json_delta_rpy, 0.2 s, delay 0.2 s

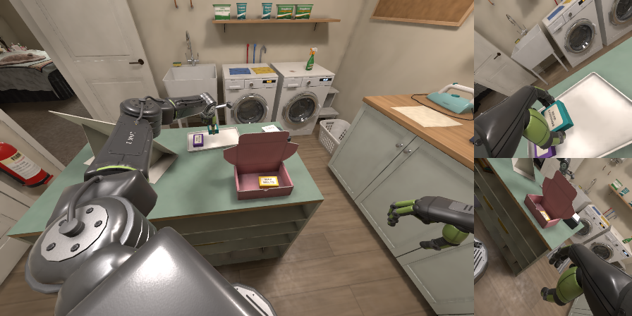R 466 -195 1017, -1 -1 -100, 38 93 -2, 49, tips 15 15 125, 24 79 125, 6 79 125, -10 40 66, -22 39 59. L 592 599 931, 1 0 -100, -65 -76 0, 50, tips 15 -13 124, 23 -77 125, 6 -77 125, -10 -43 56, -22 -42 51. Base. Head 37 44. Camera 89 51 1418, 57 43 -70, 60 -80 0

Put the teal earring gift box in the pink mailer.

{"left": {"position": {"x": -22.0, "y": -24.6, "z": 22.5}, "rotation": {"roll": 0.0, "pitch": 0.0, "yaw": -1.0}, "grip": 0.36}}
